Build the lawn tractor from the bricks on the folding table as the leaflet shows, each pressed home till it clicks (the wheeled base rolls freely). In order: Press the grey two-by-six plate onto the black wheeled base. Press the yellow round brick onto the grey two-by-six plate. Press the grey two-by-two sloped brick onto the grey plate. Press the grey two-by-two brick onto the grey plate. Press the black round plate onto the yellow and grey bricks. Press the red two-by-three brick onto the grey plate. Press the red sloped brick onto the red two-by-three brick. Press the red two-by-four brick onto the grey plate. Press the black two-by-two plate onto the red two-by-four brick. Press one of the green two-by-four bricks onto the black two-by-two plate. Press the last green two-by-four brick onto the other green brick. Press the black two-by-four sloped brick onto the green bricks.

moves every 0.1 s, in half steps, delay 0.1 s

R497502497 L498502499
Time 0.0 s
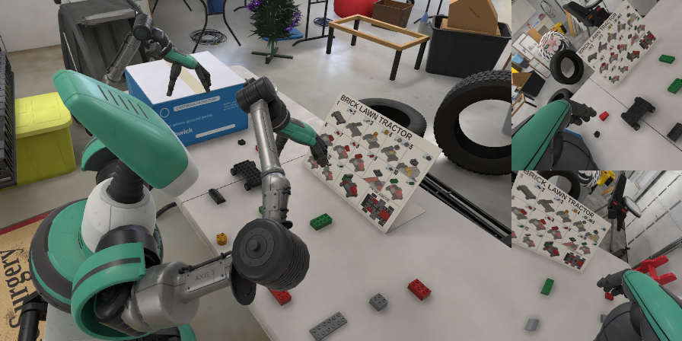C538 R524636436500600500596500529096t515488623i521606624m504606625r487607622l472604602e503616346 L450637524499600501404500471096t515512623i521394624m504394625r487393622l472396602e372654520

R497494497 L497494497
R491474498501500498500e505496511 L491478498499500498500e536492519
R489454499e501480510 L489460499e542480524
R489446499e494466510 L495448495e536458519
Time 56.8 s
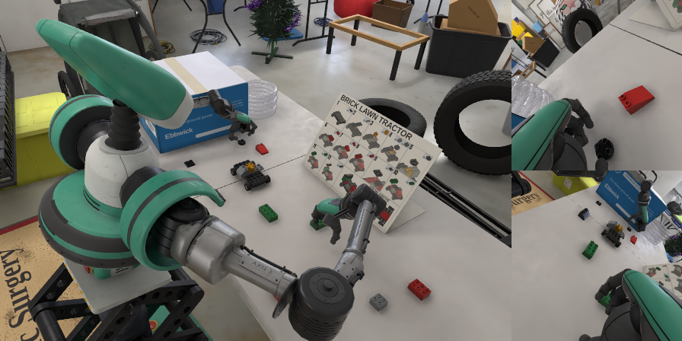C538 R554698433501600501447499585035t515512624i515581625m506543574r490541566l478539559e524643340 L488716580500600500415500447028t516483607i516422608m506457574r490460566l478461560e388664530

R572502396498500501500
R570502397
R568502399498498501500
R566506406
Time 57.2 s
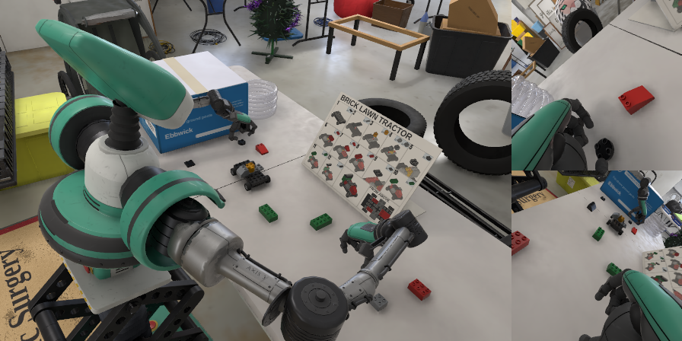C538 R570698411501600501446499584035t515512624i515581625m506543574r490541566l478539559e521641336 L488716579500600500415500447028t516483607i516422608m506457574r490460566l478461560e388664530

R558514416498500501500e520508530
R541532437
R527542460
R509544481498498501500
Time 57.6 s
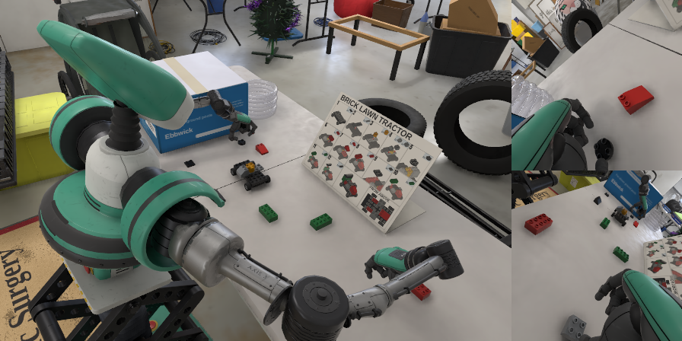C538 R581704397500600501446499584035t515512624i515581625m506543574r490541566l478539559e522642337 L488716579500600500415500447028t516483607i516422608m506457574r490460566l478461560e388664530

R500536494
R496520499
R496506499
hold
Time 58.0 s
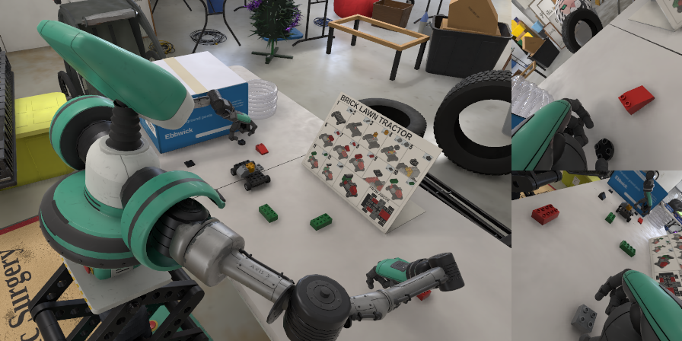C538 R581709396500600501446499584035t515512624i515581625m506543574r490541566l478539559e523644339 L488716580500600500415500447028t516483607i516422608m506457574r490460566l478461560e388664530

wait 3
R496500501
hold
R496500499
hold
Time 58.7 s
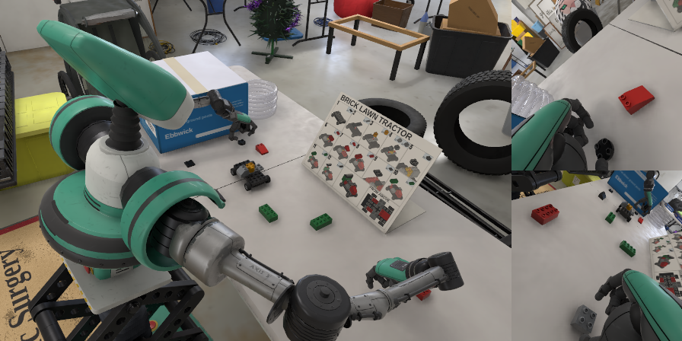C538 R581709396500600500446500584035t515512624i515581625m506543574r490541566l478539559e523644339 L488716580500600500415500447028t516483607i516422608m506457574r490460566l478461560e388664530

hold
R496508499500502500500t500503500i499497500
R496514501t500505500i499495500
R496520501500502500500t500505500i500495500
R496524501499502498500t500504500i500495500
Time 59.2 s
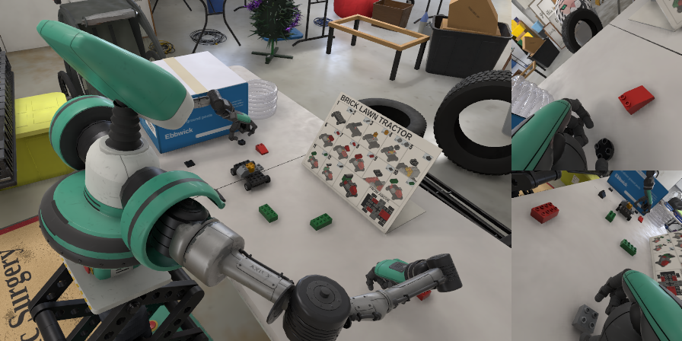C538 R581712397500600500447500585029t515516624i515577625m506543574r490541566l478539559e523644339 L488716580500600500415500447028t516483607i516422608m506457574r490460566l478461560e388664530

R496522499499502498500t500504500i500495500
R496516499i500495500
R496510499t500504500i500495500
R496506499t500504500i500494500
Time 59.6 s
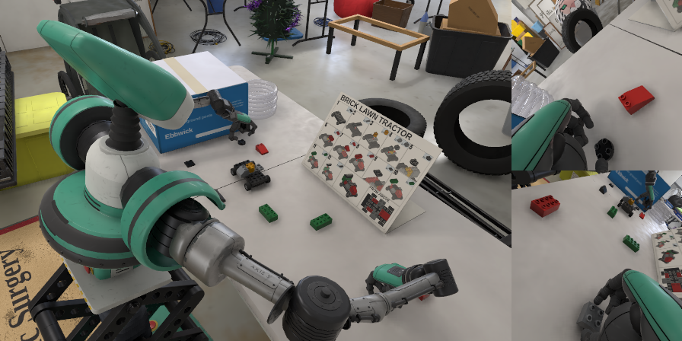C538 R581715397500600500448500585022t515520624i515571625m507543574r490541566l478539559e523645339 L488716580500600500415500447028t516483607i516422608m506457574r490460566l478461560e388664530

Rt500504500i500495500
Rt500504500i500494500
Rt500504500i500494500
Rt500504499i501494498
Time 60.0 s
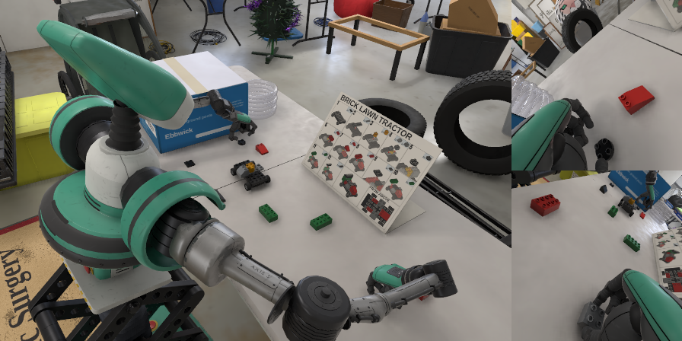C538 R581715397500600500448500585017t515523624i515567626m507543574r490541566l478539559e523645339 L488716580500600500415500447028t516483607i516422608m506457574r490460566l478461560e388664530

Rt501516496i503484495m500500498r500500498l501500498
Rt502527492i504475490m500500497r500500497
Rt503530490i505473489l501500497
Rt503530490i505472489m500500497r500500497
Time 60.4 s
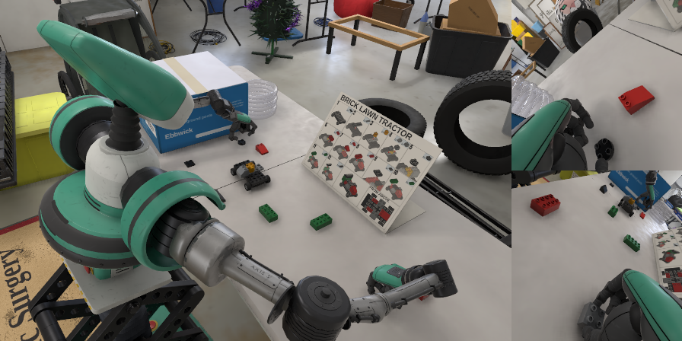C538 R581715397500600500448500585015t515524624i515565625m507543571r490540563l479539557e523645339 L488716580500600500415500447028t516483607i516422608m506457574r490460566l478461560e388664530

Rm500500497r500500497l500500498
Rm500500497l500500498
Rm500500497r500500497l500500498
R498486499
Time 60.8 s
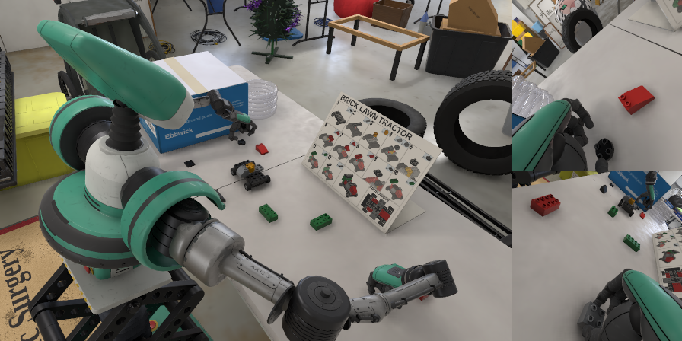C538 R581715397500600500448500585014t515525624i515565625m507544568r490540560l479540554e523645339 L488716580500600500415500447028t516483607i516422608m506457574r490460566l478461560e388664530

R498468499m500500497r500501497l500501498
R496448499
R493434506i505471488m500500497l500501498
R479434530m500501498r500501498
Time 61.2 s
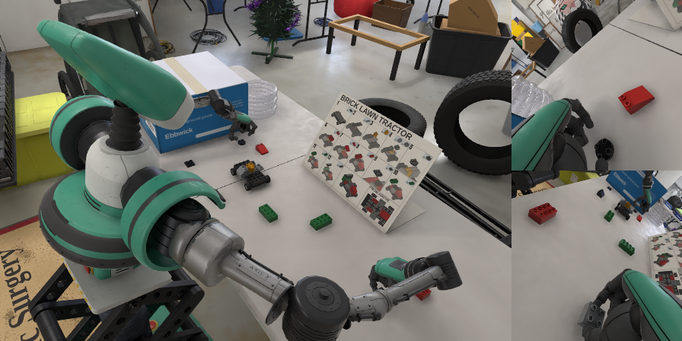C538 R581705397500600500448500585014t515525624i516565625m507544565r490541558l478541552e522643337 L488716579500600500415500447028t516483607i516422608m506457574r490460566l478461560e388664530

R461446562
R446468587
R438488601t505529490m500501499r499501499l500501499
R435498606e526512545
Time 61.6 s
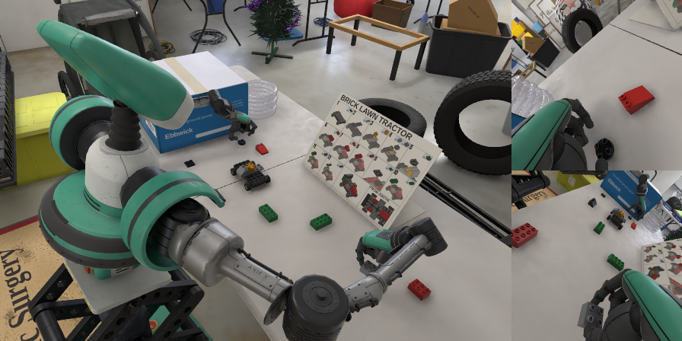C538 R570697415500600499448501585015t513525624i520565626m507545563r490542556l478541551e523642338 L488716580500600500415500447028t516483607i516422608m506457574r490460566l478461560e388664530

R436500608e531514556
R436500608e530520560
R433502607t507529490r500501500e533520568
R433500607e532518574
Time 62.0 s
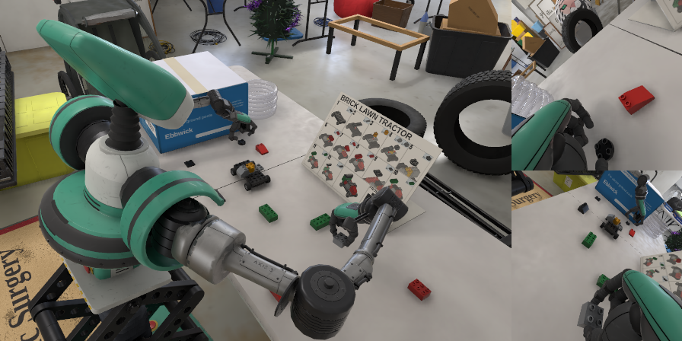C538 R556697439500600499447501585015t514525624i520565626m507545563r490543556l478542551e527644346 L488716579500600500415500447028t516483607i516422608m506457574r490460566l478461560e388664530

R435498606502498499500e530520583
R435500606e528518592
R435500606
R433500607
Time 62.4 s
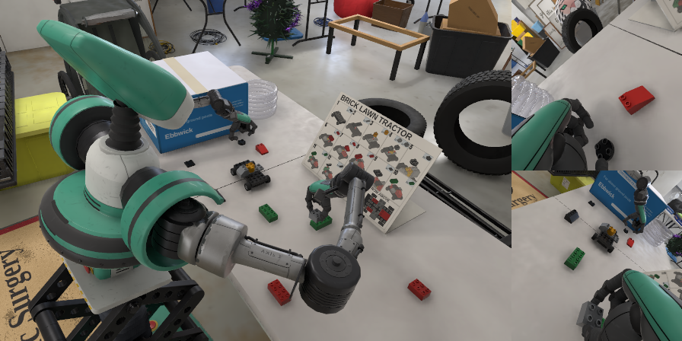C538 R543697462500600499447501585015t516525624i520565626m507545563r490543556l478542551e532646362 L488716580500600500415500447028t516483607i516422608m506457574r490460566l478461560e388664530

R433500607t506529490
R435500606e506510610
R435500606e499506614
R435500606e490506617
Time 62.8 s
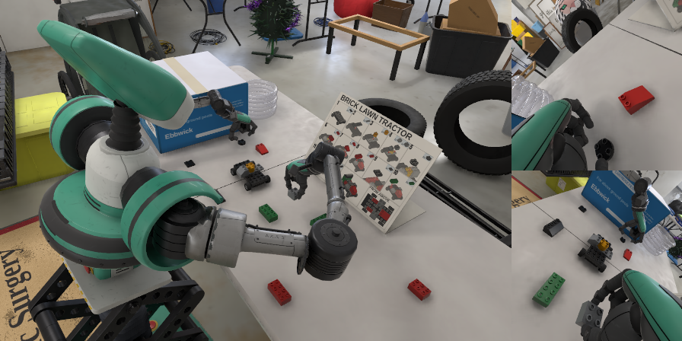C538 R529697486499600499447501585015t518525624i519565626m507545563r490543556l478542551e534648382 L488716580500600500415500447028t516483607i516422608m506457574r490460566l478461560e388664530

R436500608e480506619
R435500606e470506620
R436500604e459504618
R439500599503500497500e450502615
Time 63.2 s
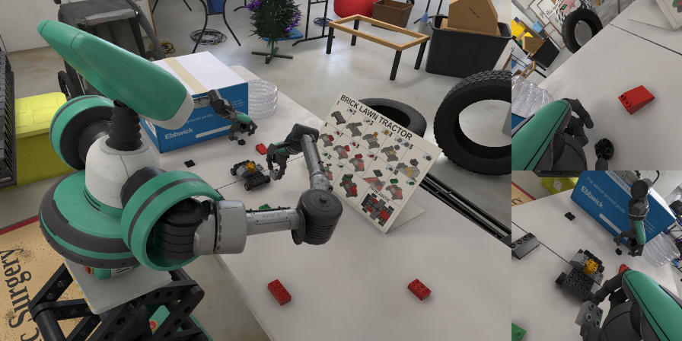C538 R515697510499600499447501584015t519525624i519565626m507545563r490543556l478542551e529647405 L488716580500600500415500447028t516483607i516422608m506457574r490460566l478461560e388664530

R443504590e443504606
R453512572
R465520555502500499500
R479526530
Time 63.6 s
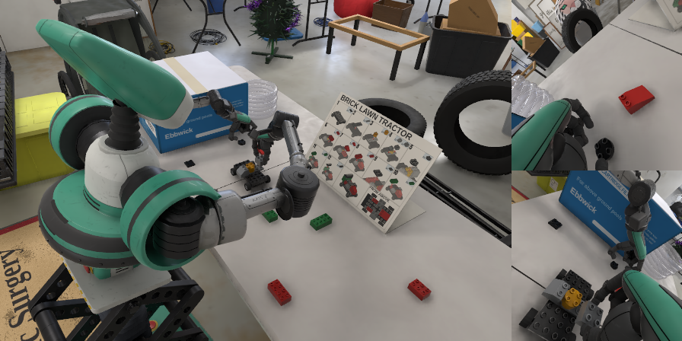C538 R505699527500600499446500584015t519525624i519565626m507545563r490543556l478542551e519648422 L488716580500600500415500447028t516483607i516422608m506457574r490460566l478461560e388664530

R490528511
R498518499
hold
hold
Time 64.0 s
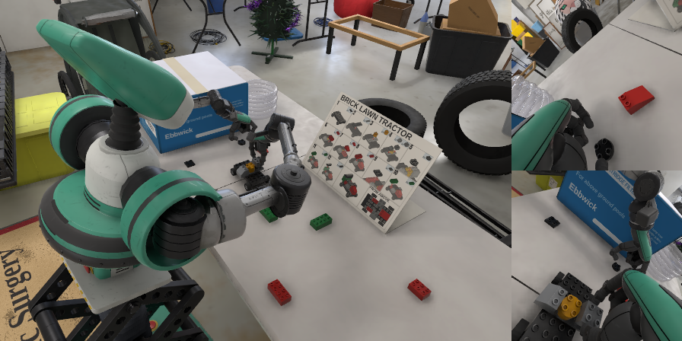C538 R504702529500600500446500584015t519525624i519565626m507545563r490543556l478542551e517650424 L488716580500600500415500447028t516483607i516422608m506457574r490460566l478461560e388664530

Rt505530490
hold
hold
hold
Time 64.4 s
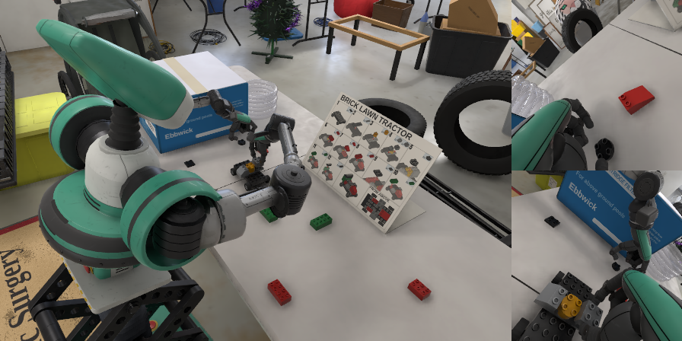C538 R504703529500600500446500584015t522525624i519565626m507545563r490543556l478542551e517650424 L488716580500600500415500447028t516483607i516422608m506457574r490460566l478461560e388664530

R499500496t501529490
hold
hold
hold
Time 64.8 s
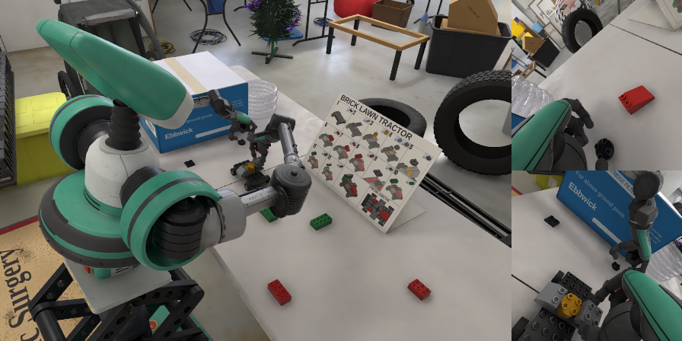C538 R504703529500600500446500584015t522525624i519565626m507545563r490543556l478542551e517650424 L488716580500600500415500447028t516483607i516422608m506457574r490460566l478461560e388664530

R495504495502494493500
R492506494505488488500
R492506494506490490500
R495506495
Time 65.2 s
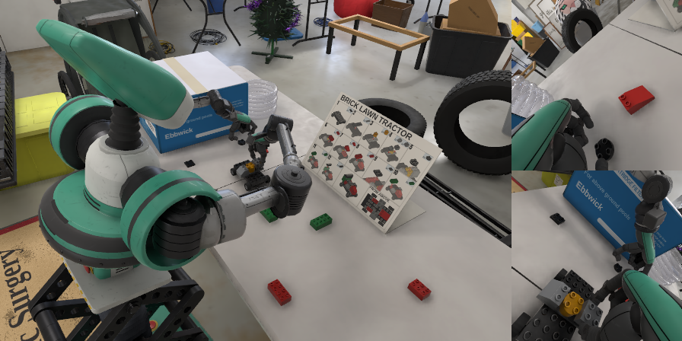C538 R504704528505600503442501581015t521525624i519565626m507545563r490543556l478542551e518650423 L488716580500600500415500447028t516483607i516422608m506457574r490460566l478461560e388664530

R497506497
R497506497t500529490
R497504497
R497504497
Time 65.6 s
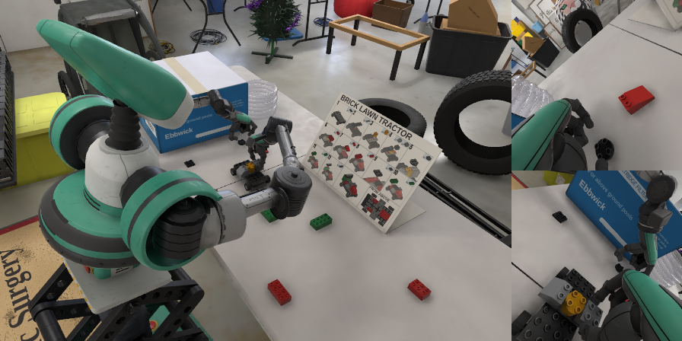C538 R504705529506600503441501581015t521525624i519565626m507545563r490543556l478542551e518651423 L488716580500600500415500447028t516483607i516422608m506457574r490460566l478461560e388664530

hold
hold
R497508497
R497512497
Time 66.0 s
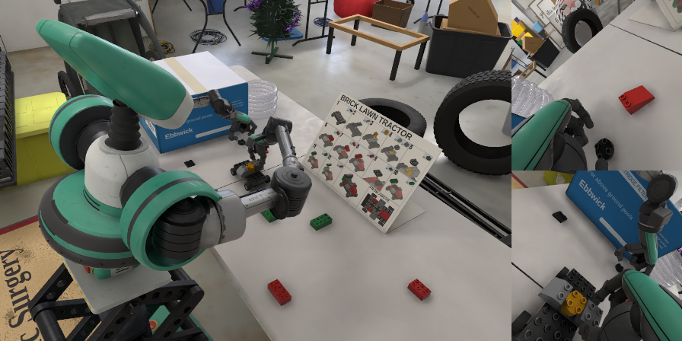C538 R504705529505600503441500581015t521525624i519565626m507545563r490543556l478542551e517651423 L488716580500600500415500447028t516483607i516422608m506457574r490460566l478461560e388664530

R497514495
R498518494
R499520496
R497520495
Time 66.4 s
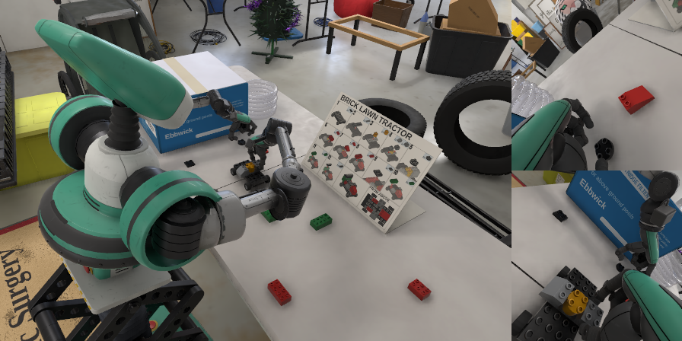C538 R503706529505600504441500581015t521525624i519565626m507545563r490543556l478542551e517652424 L488716579500600500415500447028t516483607i516422608m506457574r490460566l478461560e388664530

R498522494
Rt499529490
hold
hold
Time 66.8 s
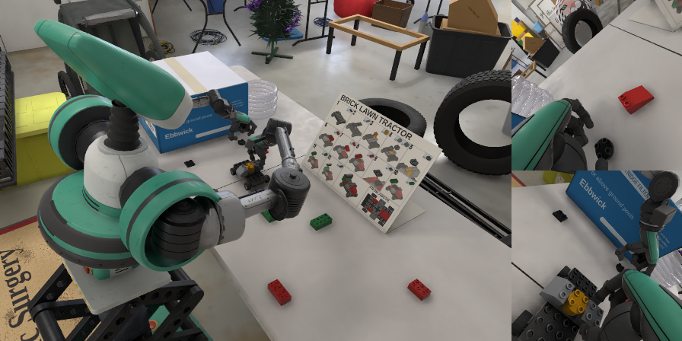C538 R503706529505600504441500581015t520525624i519565626m507545563r490543556l478542551e517652424 L488716579500600500415500447028t516483607i516422608m506457574r490460566l478461560e388664530

R498514494t499515496i500485495 L498510501
R500508494t501500500i500499500 L496518501500498500500
R498504494t500499500i500501500 L496524499
R499498496t500499500i501501500 L496522499
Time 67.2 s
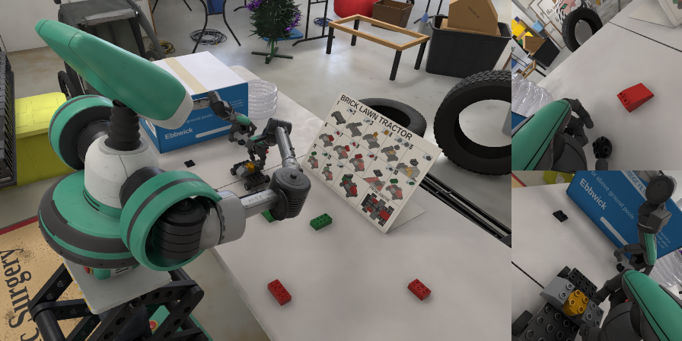C538 R503706529506600503441501581018t520523624i518567626m507545563r490543556l478542551e517652423 L487719580500600500416500446028t516483607i516422608m506457574r490460566l478461560e388665530

Rt500499500i501502500 L496518499
R497494497t500498500i501502500 L496512499
R497492497t498492500i499509500m500499504r500498504l500499503 L495510497
R497490497t496493500i497509500m500498507r500499503 L497508497
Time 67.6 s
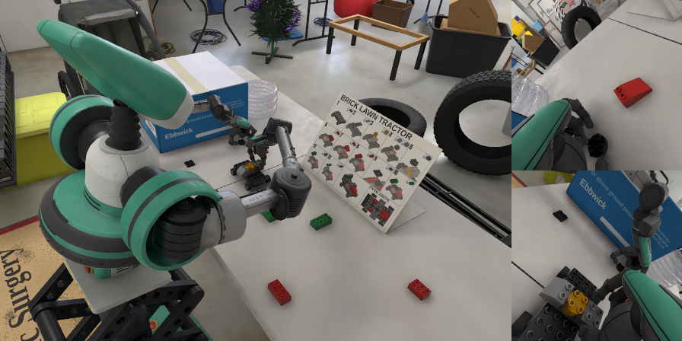C538 R504705529506600503441501581022t520521624i519570626m507545563r490543556l478542551e517651423 L487722580500600500416500446028t516483607i516422608m506457574r490460566l478461560e388666529

R497484497t496495500m500499508r500498507l501498506e490492515 L497506497
R497476497t497499500i498502500m499499507r500500504l500499504e491488515
R497470497i498501500m499500505r500500504l500500503
R497468497r500500502l500500502
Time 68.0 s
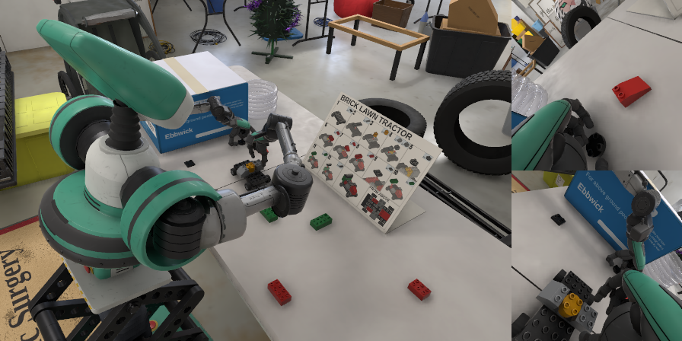C538 R503700529506600503441501581029t516516624i516577626m506543573r490541563l478540557e518648423 L487723580500600500416500446028t516483607i516422607m506457574r490460566l478461560e388666529

R499472496t499500500r500500502
R499480496 Li500501500
R497490497r500500502l501500501
Rr500499501
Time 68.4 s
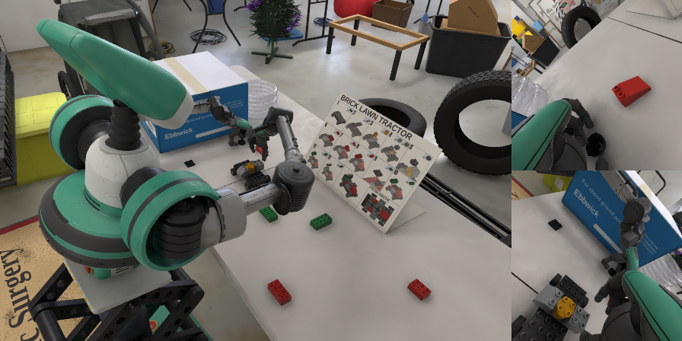C538 R504696529506600503441501581030t515516624i515578626m506543574r490541565l478540558e519646423 L487723580500600500416500446028t516483607i516423607m506457574r490460566l478461560e388666529

R497500497r500499501
Rr500499501l500499501
Lt500498500i500503501
Lt500495500i500505501
hold
L496504499t501496500i501505500
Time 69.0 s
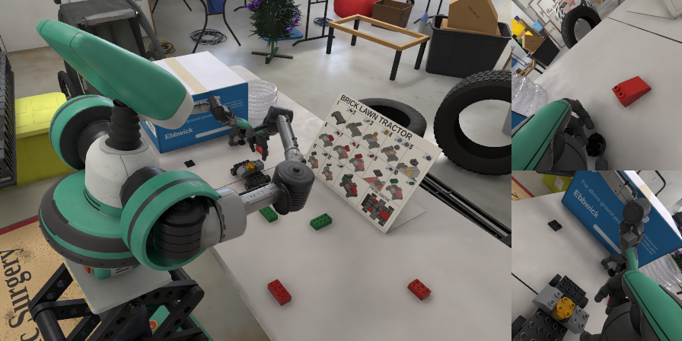C538 R504696529506600503441501581030t515516624i515578626m506543574r490540566l478539560e519646423 L487722580500600500416500446024t516481607i516426608m506457574r490460566l478461560e388666529

Lt501497500i501505500
Li501505500
L497502497i500505500
Lt500497499i500505500
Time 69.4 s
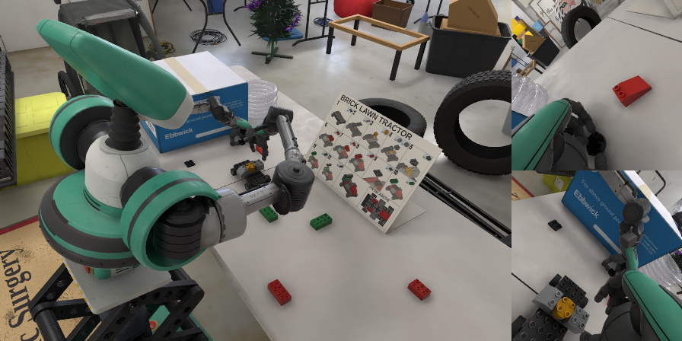C538 R504696528506600503441501581030t515516624i515578626m506543574r490540566l478539560e519646423 L487723580500600500416500446017t517477607i517432607m506457574r490460566l478461560e388666529

Lt500501500i499500500
Lt500498499i501502499m500499499r500500499l501500499
Lt500496498i501504498m500500497r500500497l501500497
L498502499t500493498i501506498
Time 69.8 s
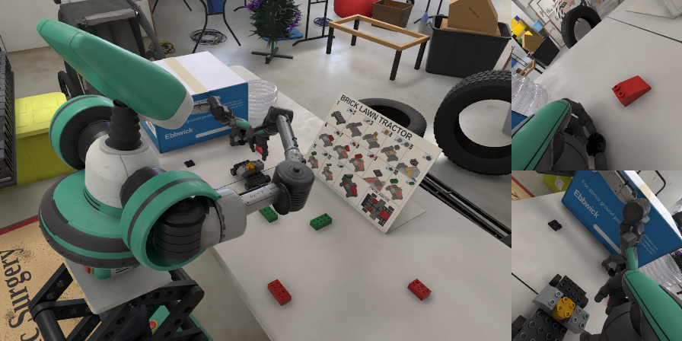C538 R504696529506600503441501581030t515516624i515578626m506543574r490540566l478539560e519646423 L487723580500600500416500446016t517476606i518433607m506456573r490460565l479461559e388666529

L498502499t500495498m500500497r500500497
Lt500494498i501508498m500500497r500500497l501499497
Lm500500497r500500497
Lm500500497r500500497
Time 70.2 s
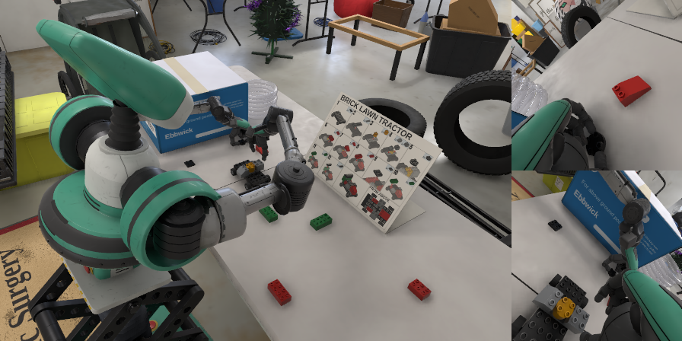C538 R504696528506600503441501581030t515516624i515578626m506543574r490540566l478539560e519646423 L487723580500600500416500446015t517475607i517433608m506457569r490460562l479460555e388666529

Li501508497m500500497r500500497l500500498
hold
Lm500500497r500499497l500500498
R499500496t500498500i500502500
R505502488500504500500t500497500i500504500 L498498499
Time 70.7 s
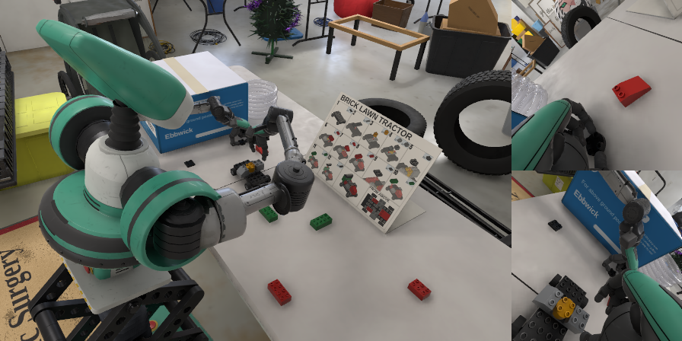C538 R504696528506600503441501581030t515516624i515578626m506543574r490540566l478539560e519646423 L487723580500600500416500446015t517475607i517433608m506457565r490460558l479460553e388666529

R515502477500508500500t500497500 L498492499m500499498r499499499l500499499
R526504464500512500500 L497480497
R537504451500518500500e525502462 L497468497
R550504437500524500500e531500446 L498454499m500499499r500499499l500499499
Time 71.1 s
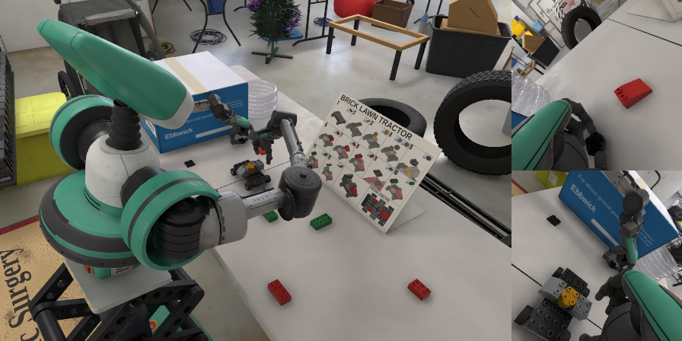C538 R510696522506600503449501586034t515513624i515581626m506543574r490540566l478539560e524646415 L487719580500600500416500446015t517475607i517433608m506456563r490459557l478459552e388665530

R561504426500528500500e532502434 L497442497
R571506415499530502500e531502423 L497430488
R575508408499534502500 L499426473
R578508405498536501500 L506442438
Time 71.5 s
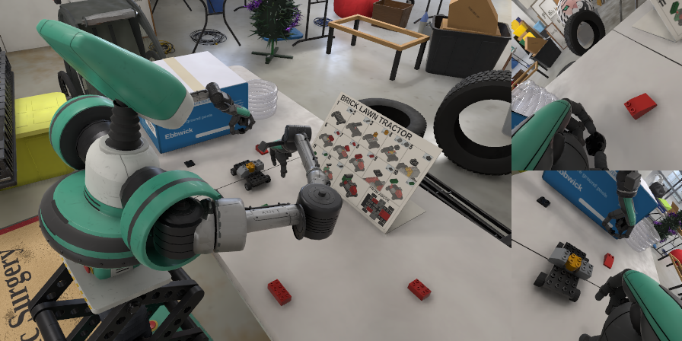C538 R525697504505600502470500595035t515513624i515581626m506543574r490540566l478539560e533645395 L488705577500600500416500446016t517475607i517433608m506455562r490458556l478458551e386661532

R578508405498536501500 L512464406
R578508405499534502500e505500426 L515484386500502500500
R576508405499534502500e500496430 L516496382
R579508407500536500500e497496433 L517500384
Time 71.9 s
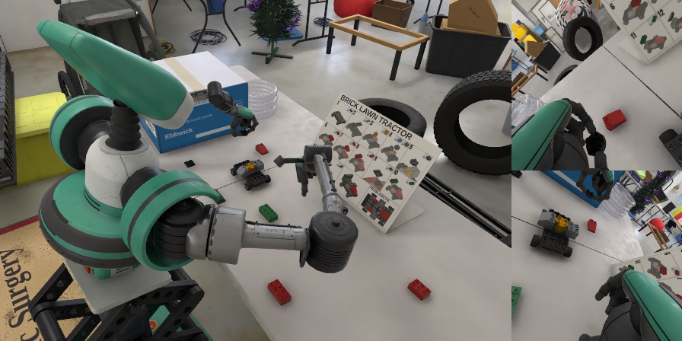C538 R543699484504600500497500600035t515513624i515581626m506543574r490540566l478539560e534644374 L491699554500600501416501446016t517475607i517433608m506455562r490458556l478458551e384661531

R579510407500536500500 L515500386
R579508407499536502500 L514502397
R576506405499534502500 L512504412
R576506405500534500500 L508510430
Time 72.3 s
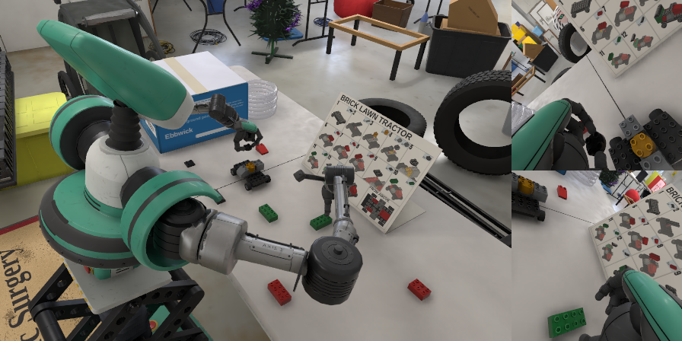C538 R561700463503600499524500597035t515513624i515581626m506543574r490540566l478539560e531643356 L495699532500600501416501446016t517475607i517433608m506455562r490458556l478458551e388665530

R577508407500536500500 L506514445
R579508407500536500500e489494474 L503520464e524510496
R579508407500536500500 L501522481498502501500
R579508407500536500500 L499514496
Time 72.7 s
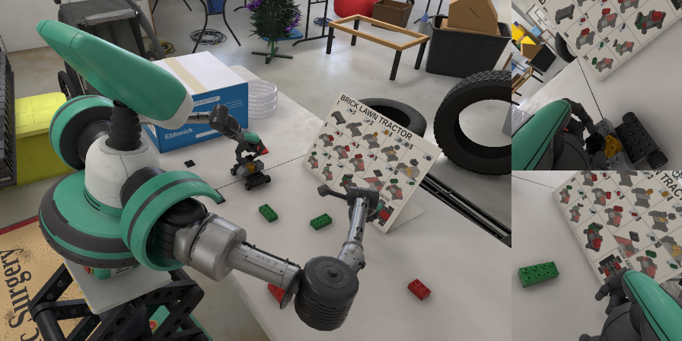C538 R578702443502600499549500587035t515513624i515581626m506543574r490540566l478539560e527641345 L496703524500600500415500447016t517475607i517433608m506455562r490458556l478458551e391667529

R576508405500536500500 L498506499
R576506405500534500500 L496502499
R577508407500534500500
R573508415500534500500
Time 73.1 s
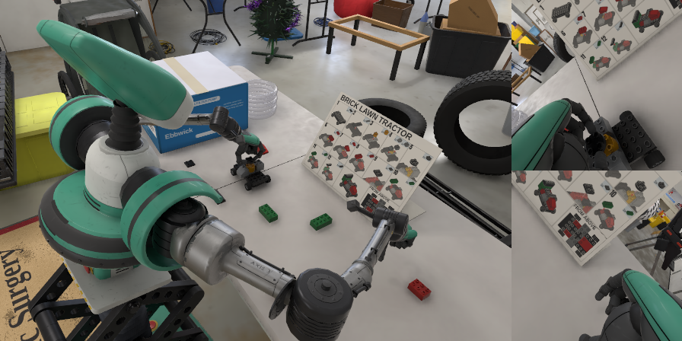C538 R596704423501600500570500571035t515513624i515581626m506543574r490540566l478539560e523641339 L496704524500600500415500447016t517475607i517433608m506455562r490458556l478458551e390667529

R566508420500530500500
R552510432500526500500
R540512448500520500500
R526516466499512498500e518506528
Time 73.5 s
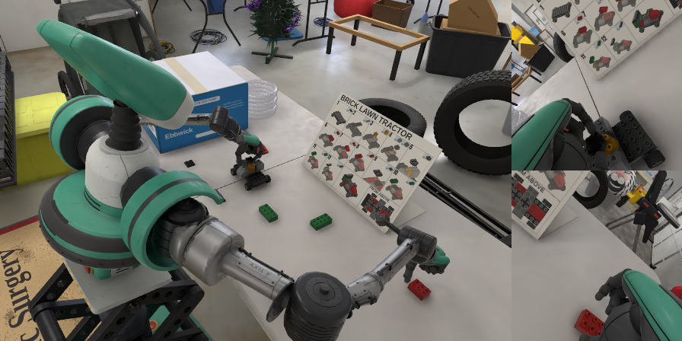C538 R609706408499600500583500556035t515513624i515581626m506543574r490540566l478539560e523641338 L496704524500600500415500447016t517475607i517433608m506455562r490458556l478458551e390667529

R513520480499506498500
R504512491
L498500499502500499500
R496500499 L498500499
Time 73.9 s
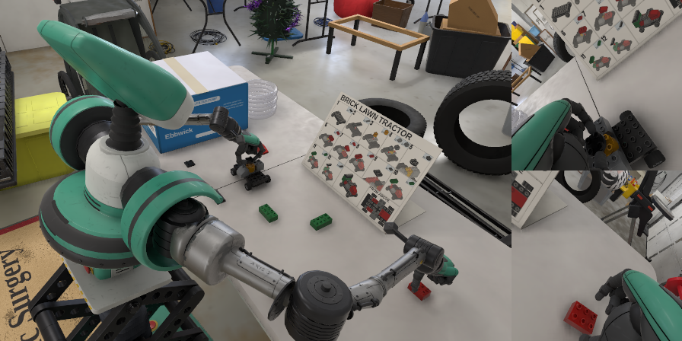C538 R611708406500600500584500554035t515513624i515581626m506543574r490540566l478539560e523641339 L496704524500600500415500447016t517475607i517433608m506455562r490458556l478458551e390667529

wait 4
R496500499
hold
R496500499
hold
hold
L499506498
